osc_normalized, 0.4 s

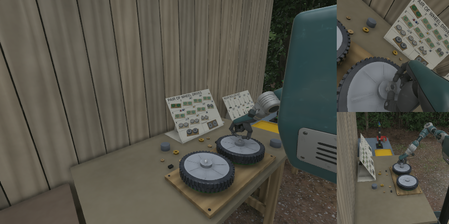R 405 -332 115, 0 0 -100, 100 1 0, 13, tips 18 27 107, 18 65 108, 7 45 63, -10 42 56, -22 42 51. Base. Camera 24 367 501, 77 -56 -31, -60 -80 -5

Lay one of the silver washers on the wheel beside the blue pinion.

[-0.010, 0.004, -0.055, 0.000, 0.000, 0.000, 1.00, 0.000, 0.000, 0.000, 0.000, 0.000, 0.000, 0.000, 0.000, 0.000, 0.000, 0.000, 0.000, 0.000, 0.000, 0.000, 0.000, 0.000, 0.000]
